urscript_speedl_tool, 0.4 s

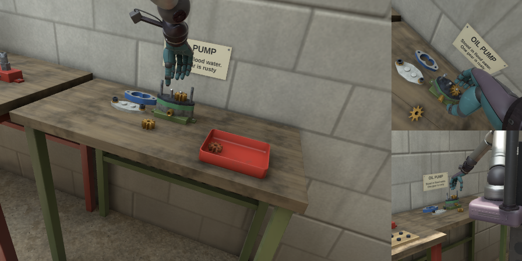R -43 238 760, 0 100 0, 16 0 99, 57, tips 15 11 124, 21 83 125, 4 83 125, -12 83 121, -28 85 109. Base. Camera 389, 7 47 88, 99 -14 0

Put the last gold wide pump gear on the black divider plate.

speedl(in_tool([0.075, -0.096, 0.018, 0.00, -0.01, -0.63]), a=5)
rq_move(104)
set_thumb([0.000, 0.000, 0.000])
set_index([0.000, 0.000, 0.000])
set_middle([0.000, 0.000, 0.000])
set_ring([0.000, 0.000, 0.000])
set_little([0.000, 0.000, 0.000])
set_base([0.000, 0.000, 0.000])
